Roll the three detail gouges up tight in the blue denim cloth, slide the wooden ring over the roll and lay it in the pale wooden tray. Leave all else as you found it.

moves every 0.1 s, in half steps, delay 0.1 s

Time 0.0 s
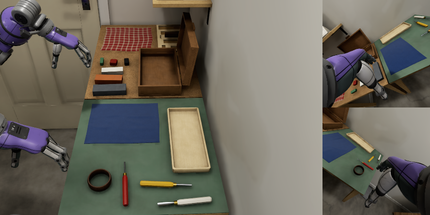C541 R429645368500600500599500511096t515488623i521606624m504606625r487607622e412610291 L423649480500600500401500488096t515512623i521394624m504394625r487393622e347649502

hold
B500501500
B502504499
B504509498
B506514497
B507518497
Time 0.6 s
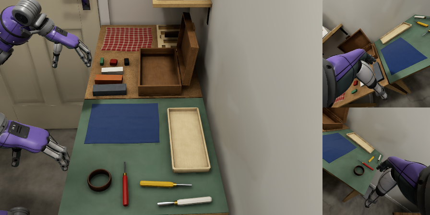C541 R429645370500600500599500511096t515488623i521606624m504606625r487607622e412610293 L424648481500600500401500489096t515512623i521394624m504394625r487393622e348649504

B508522496
B510526495
B512529494
B513532494
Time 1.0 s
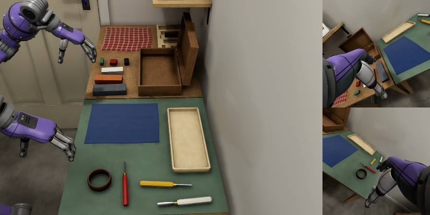C541 R432645379500600500600500510096t515488623i521606624m504606625r487607622e414610304 L428648491500600500400500490096t515512623i521394624m504394625r487393622e354649516

B513534494
B514537493
B515538493
B516539493
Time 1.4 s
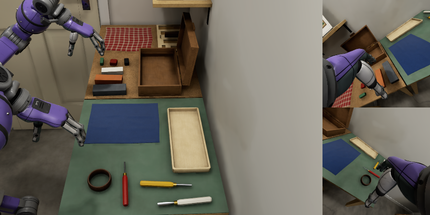C541 R436645391500600500600500508096t515488623i521606624m504606625r487607622e416610314 L434649503500600500400500492096t515512623i521394624m504394625r487393622e359649527

B515538493
B515539493
B515539493
B515537493
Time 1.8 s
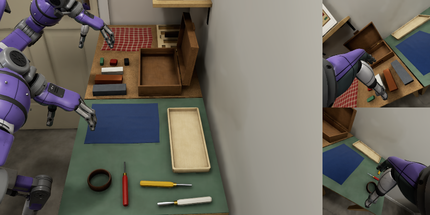C541 R441645405500600500600500506096t515488623i521606624m504606625r487607622e420610329 L441648517500600500400500494096t515512623i521394624m504394625r487393622e367649543

B514535493
B513533493
B512529494
B511527495
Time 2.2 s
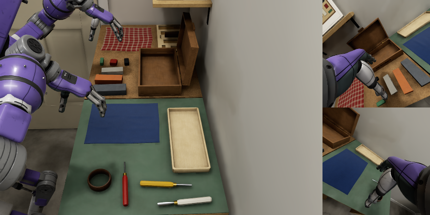C541 R446645419500600500600500504096t515488623i521606624m504606625r487607622e423610343 L448649531500600500400500496096t515512623i521394624m504394625r487393622e374649558

B509524496
B507519497
B506515497
B504511498
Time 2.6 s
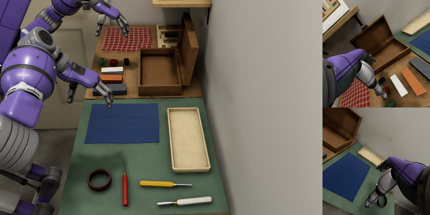C541 R449645428500600500600500503096t515488623i521606624m504606625r487607622e425610352 L453649540500600500400500497096t515512623i521394624m504394625r487393622e380649568

B502506499
hold
hold
hold
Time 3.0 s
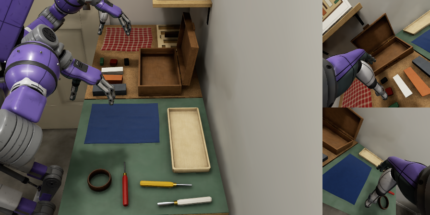C541 R450645430500600500600500502096t515488623i521606624m504606625r487607622e426610355 L454649542500600500400500498096t515512623i521394624m504394625r487393622e381649571

hold
hold
hold
hold
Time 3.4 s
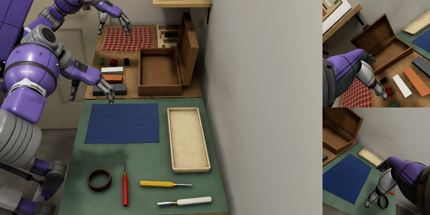C541 R450645430500600500600500502096t515488623i521606624m504606625r487607622e426610355 L454649542500600500400500497096t515512623i521394624m504394625r487393622e381649570

R508512484t500504501i500496501m500496500r500496500
R518524467500498500500t500510501i500490501m500490500r500490500
R531540448500496500500t500511501i500488501m500488500r500488500
R539548435500496500500t500512500i500488500m500488500r500488500
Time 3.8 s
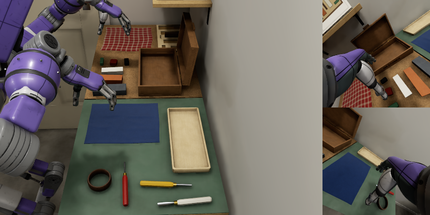C541 R453648426500600500600500503089t515495624i521598626m504600625r488600622e425613351 L454649542500600500400500498096t515512623i521394624m504394625r487393622e381649570

R542552428500496500500t500512500i500489500m500488500r500488500
R541554426500496500500t500512500i500489500m500488500r500488500
R541556426500496500500t500513500i500488500m500488500r500488500
R542554428500496500500t500512500i500489500m500488500r500488500e450544452
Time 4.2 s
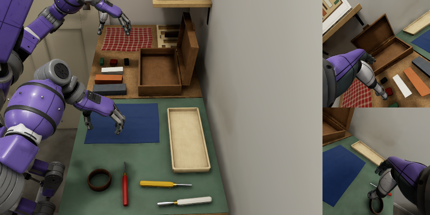C541 R461659410500600500600500506061t515509624i521584626m504585625r488585622e418625339 L454649542500600500400500498096t515512623i521394624m504394625r487393622e381649570

R542554428500496500500t500511500i500488500m500488500r500488500e450538457
R543554427499496498500t500509500i500495500m500493500r500495500
R543554427499496498500t500502500i500494500m500495500r500495500
R540552432t500503500m500497500r500497500
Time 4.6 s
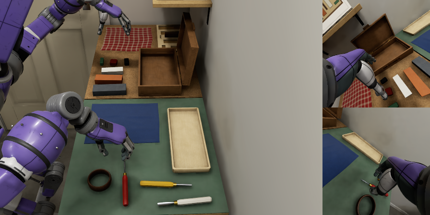C541 R470671395500600500600500510036t515522624i521572626m504572625r488573622e408634330 L454648542500600500400500498096t515512623i521394624m504394625r487393622e381649570

R532540445502498499500m500499500
R522528462t501512498i500493499m500496499
R512514479t500501500i500499500m500499500
R506506491t500499500i500501500
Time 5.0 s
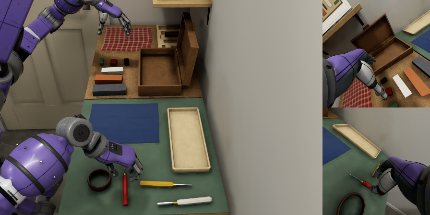C541 R476678385500600500599500511026t516527624i521567625m504569625r488570622e402640326 L454649542500600500400500497096t515512623i521394624m504394625r487393622e381649570

Rt499496501
hold
hold
R499520496t500497500i500503500m500503500r500503500
R502538489
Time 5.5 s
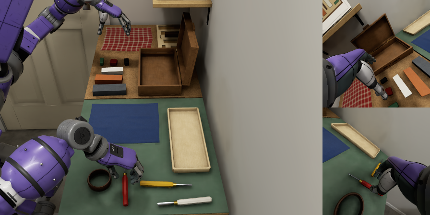C541 R476679384500600500599500511030t515524625i521569625m504569625r488570622e401640326 L454649542500600500400500497096t515512623i521394624m504394625r487393622e381649570

R503548488
R503546490
R501536494
R500524497
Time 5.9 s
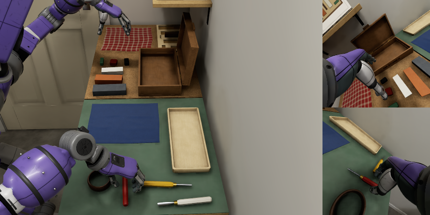C541 R477687382500600500599500511036t515521624i521572626m504572625r488573622e400643325 L454649542500600500400500498096t515512623i521394624m504394625r487393622e381649570

R500512500
hold
hold
Rt500506500i500495500m500495500r500495500
hold
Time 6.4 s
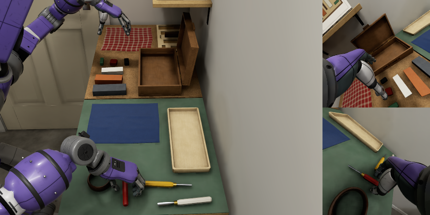C541 R477691382500600500599500511036t515521624i521572625m504572625r488573622e399644325 L454649542500600500400500498096t515512623i521394624m504394625r487393622e381649570

Ri500495500m500495500r500495500
Rt500505500i500494500m500495500r500495500
Rt500505500i500495500m500495500r500495500
Rt500505500i500494500m500495500r500495500
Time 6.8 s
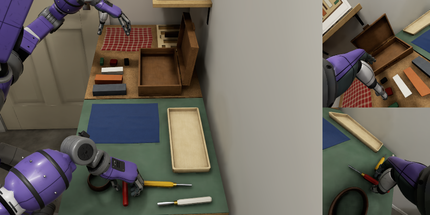C541 R477690382500600500599500511025t515526625i521566626m504566625r488567622e399644325 L454649542500600500400500498096t515512623i521394624m504394625r487393622e381649570

Rt500506500i500494500m500495500r500495500
Rt500506500i500494500m500495500r500495500
Rt500506500i500494500m500495500r500495500
Rt500502500i500499500m500495500r500494500
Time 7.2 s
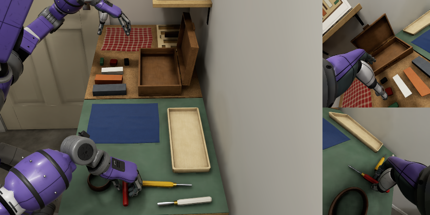C541 R477690382500600500599500511014t515530625i521559626m504560626r488561622e399643325 L454649542500600500400500497096t515512623i521394624m504394625r487393622e381649570

Rt501507498i500497499m500499499r500493500
Rt501512496i500494497m500498498r500498499
Rt502518494i499491497m500498498r500497499
Rt501519494i499490496m500497498
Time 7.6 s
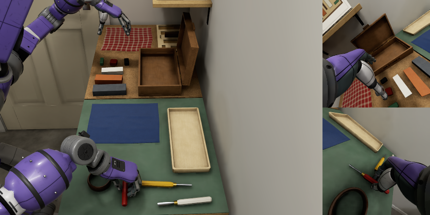C541 R477690382500600500599500511012t515531625i521558626m504558625r487556622e399643325 L454649542500600500400500498096t515512623i521394624m504394625r487393622e381649570

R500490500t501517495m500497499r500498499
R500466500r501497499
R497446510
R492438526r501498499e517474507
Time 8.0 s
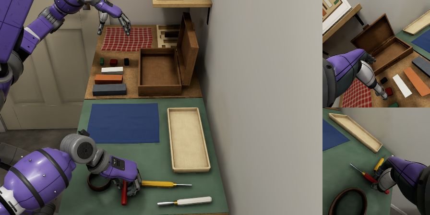C541 R477688382500600500599500511011t515532625i521558626m504558625r487556622e399643325 L454649542500600500400500497096t515512623i521394624m504394625r487393622e381649570

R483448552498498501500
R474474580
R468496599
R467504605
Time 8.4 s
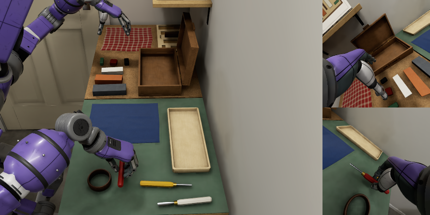C541 R473678395500600500599500512011t515532625i521558626m504558625r488556622e409638330 L454649542500600500400500497096t515512623i521394624m504394625r487393622e381649570

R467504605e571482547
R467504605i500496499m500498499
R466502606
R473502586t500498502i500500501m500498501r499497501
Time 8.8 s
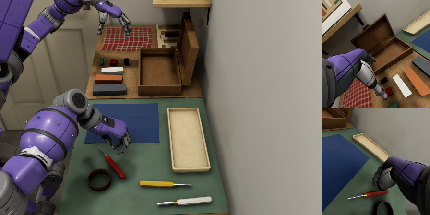C541 R467678414500600500599500512000t515543622i521553624m504555624r488554621e420635338 L454648542500600500400500497096t515512623i521394624m504394625r487393622e381649570

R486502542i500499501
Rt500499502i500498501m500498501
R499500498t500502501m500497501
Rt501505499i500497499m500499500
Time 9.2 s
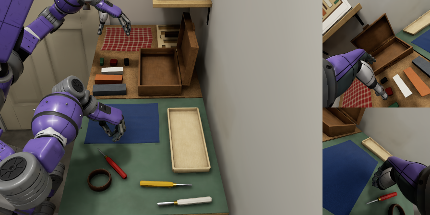C541 R463679425500600500599500511000t515540624i521553625m504553625r487552622e429634347 L454649542500600500400500498096t515512623i521394624m504394625r487393622e381649570

Rt501510497i500494498m500497499
R502502489500492500500t501506497i500497498m500501499r500502500
R506502471500480500500t500495499i500507500m500508500r500508500
R508504450500464500500t500485500i500513500m500515501r501510500
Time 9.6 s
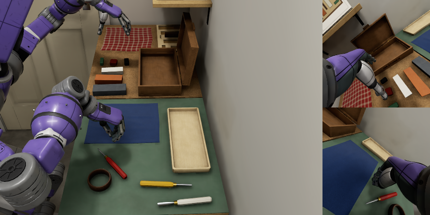C541 R463679424500600500599500513000t515543624i521552626m504551625r487552622e428634346 L454649542500600500400500497096t515512623i521394624m504394625r487393622e381649570

R511506433500452500500t500484501m500513501r500514500
R512506425500444500500i500510500m500509500r500509500
R513506422502442499500r500506500
R512520435502452499500
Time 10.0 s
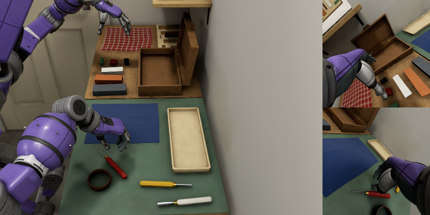C541 R465680412499600499590501544022t515528624i521565625m504566625r487565622e413639332 L454648542500600500400500498096t515512623i521394624m504394625r487393622e381649570

R509540454500466500500
R508546477498480501500r500501500
R506538495
R506526505
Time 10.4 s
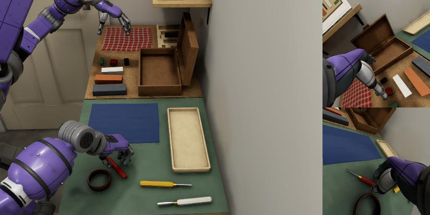C541 R467686401500600500575500566026t515526624i521567625m504567625r488567622e403643326 L454649542500600500400500497096t515512623i521394624m504394625r487393622e381649570

R506520508
R506510505
hold
hold
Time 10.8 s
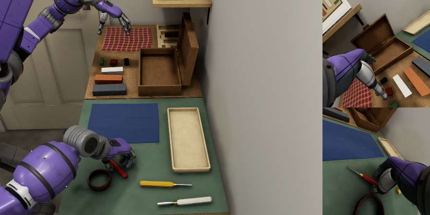C541 R469691402500600500575501566027t515526625i521567625m504567625r488568622e405644327 L454649542500600500400500497096t515512623i521394624m504394625r487393622e381649570

R500502500t500502500r500498500
Rt500506500i500496500m500496500r500494500
hold
Rt500506499i500496500m500496500r500494500
Rt500507499i500495500m500495500r500494500
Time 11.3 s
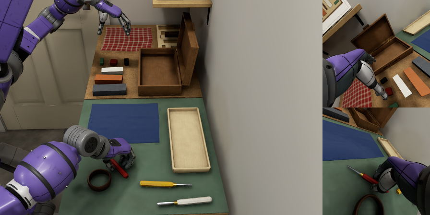C541 R469690402499600500575501566020t515529625i521564625m504564625r488563622e405644327 L454648542500600500400500498096t515512623i521394624m504394625r487393622e381649570

Rr500494500
Rt500504500i500495500m500495500r500494500
Rt500498500i500499500m500495500r500499499
Rt500499500m500495500
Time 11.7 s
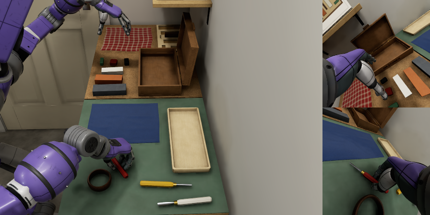C541 R469690403500600500575500566013t515532625i521561626m504559625r487557622e405644327 L454649542500600500400500497096t515512623i521394624m504394625r487393622e381649570

R499502498500500500500t500506499i500497499m500500499r500498499
Rt501513497i500494498m500500499r500499500
R500502500t501518494i499491497m500499498
Rt501515495m500497498r500498499
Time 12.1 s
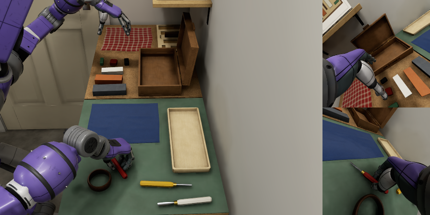C541 R469690402500600500575500566012t515533625i521560625m504559625r487556622e405644327 L454649542500600500400500498096t515512623i521394624m504394625r487393622e381649570

R500486500t501515495i499491497m501496498
R500462500e499482498
R497440512500504500500
R491434531500510500500m500496499
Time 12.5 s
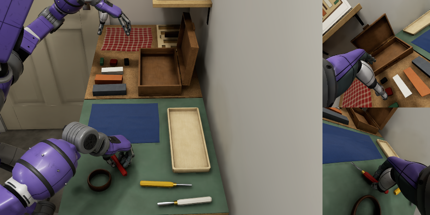C541 R468684403500600500576500566011t516534624i521560625m504559625r487556621e406641328 L454648542500600500400500497096t515512623i521394624m504394625r487393622e381649570

R482452560500520500500
R474482588500530500500
R470500605500536500500e584476562
R470504608500536500500e592470584
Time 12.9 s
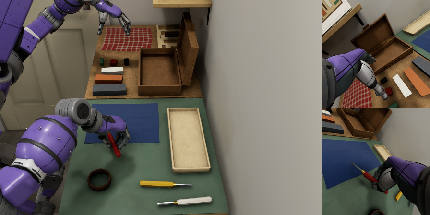C541 R464678417500600500585500553011t516534624i521560625m504559625r487556621e413638332 L454648542500600500400500497096t515512623i521394624m504394625r487393622e381649570

R470504608500536500500
R468504607502538499500
R467506608502538499500
R468510607500536500500t500514495
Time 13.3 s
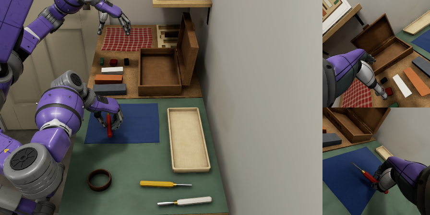C541 R458679439500600500596500529011t516534624i521560625m504559625r487556621e433633352 L454649542500600500400500497096t515512623i521394624m504394625r487393622e381649570

R475526582500526500500
R486546545500514500500
R495552514
R500542503503502500500
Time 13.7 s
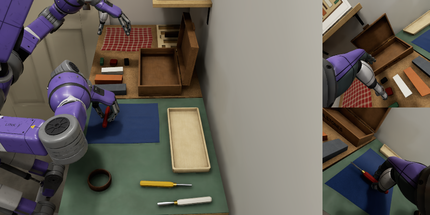C541 R454686453500600499599500513011t515534624i521560625m504558625r487556621e444632375 L454649542500600500400500498096t515512623i521394624m504394625r487393622e381649570

R500524500
R500510500500500500500
hold
hold
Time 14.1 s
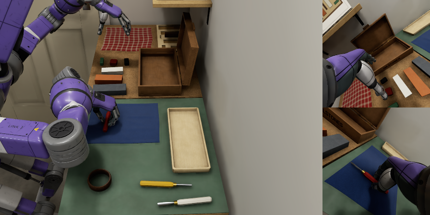C541 R454690453500600500599500513011t515534624i521560625m504558625r487556621e445636376 L454649542500600500400500498096t515512623i521394624m504394625r487393622e381649570

R500498493
R499496488
R499498486
R501502487t499514496r501498499
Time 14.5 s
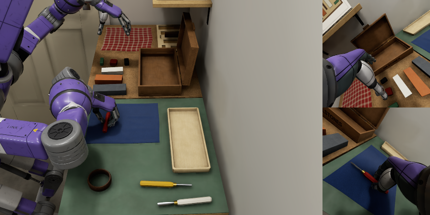C541 R454690452500600500599500513011t515534624i521560625m504558625r487556621e444636375 L454649542500600500400500498096t515512623i521394624m504394625r487393622e381649570

R501502492
hold
hold
hold
Rt500507498i500496499m500498499r500499500
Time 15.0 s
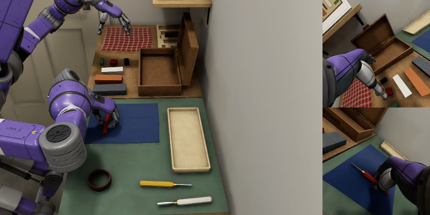C541 R454690450500600500599500513011t515533624i521560625m504559625r488556621e444636373 L454649542500600500400500497096t515512623i521394624m504394625r487393622e381649570

Rt500500499i500499500m500499500r499500500
Rt500499500i500501500m500501500r500501500
Rt500499500i500502500m500502500r500502500
Rt500499500i500503500m500503500r501503500
Rt500498500i500503500m500503500r500503500
